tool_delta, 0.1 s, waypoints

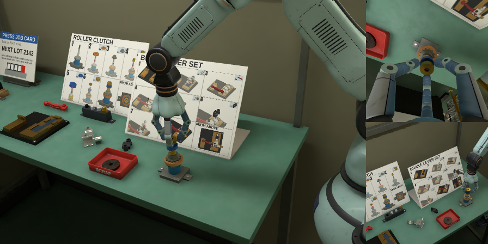R -74 581 903, -1 100 0, 82 1 -57, 35, tips 0 -26 147, 22 13 146, -22 13 146. Base. Camera 714, -3 50 86, 100 7 0

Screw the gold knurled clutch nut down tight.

R500500501500500501495t500505500i496498500m504498500 B500500500
